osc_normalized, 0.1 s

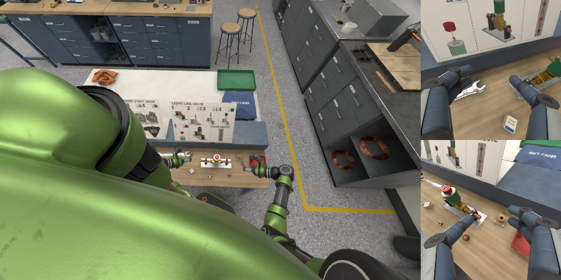R 451 -38 961, 40 72 -57, 88 -48 1, 60, tips 0 -39 145, 12 38 147, -12 38 147. L 318 344 931, 82 1 -58, 2 -100 0, 65, tips 0 42 145, 12 -41 147, -12 -40 146. Base. Head 29 63. Camera 87 30 1818, 40 22 -89, 48 -88 0

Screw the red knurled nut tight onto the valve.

done
